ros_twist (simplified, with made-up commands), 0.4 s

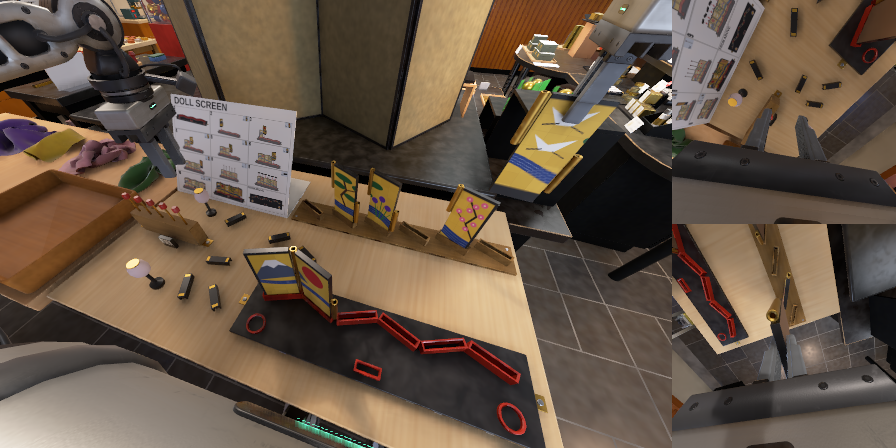R 537 -218 374, 0 0 -100, 99 -17 0, 9. L 391 430 260, -1 0 -100, -94 -34 1, 34. Base. Head 16 48. Camera 116 22 506, 64 18 -74, 28 -96 0

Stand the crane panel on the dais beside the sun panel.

right_twist: {linear: {x: -0.109, y: 0.183, z: -0.007}, angular: {x: 0.00, y: 0.02, z: 0.40}}
right_gripper: {position: 0.000}
left_twist: {linear: {x: 0.000, y: 0.000, z: 0.000}, angular: {x: 0.00, y: 0.00, z: 0.00}}
left_gripper: {position: 0.034}
cmd_vel: {linear: {x: 0.000, y: 0.000}, angular: {z: 0.000}}
head: {pan: 0.00, tilt: 0.00}
